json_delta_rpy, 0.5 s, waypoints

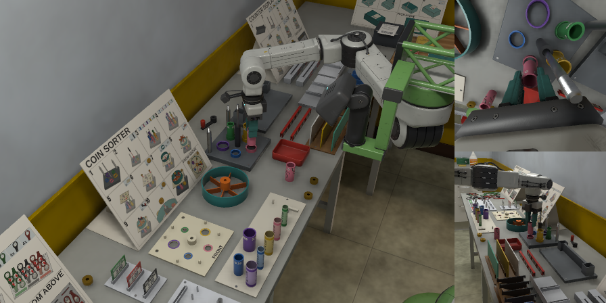R 833 -93 101, 0 0 -100, 60 -80 0, 28. Base. Camera 274 1164 1098, 36 -70 -62, -89 -45 -1

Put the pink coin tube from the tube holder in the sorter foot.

{"arm": {"position": {"x": 0.4, "y": -0.3, "z": -23.5}, "grip": 0.19}, "base": {"forward": 0.2, "left": -0.2, "turn_left": 0.0}}
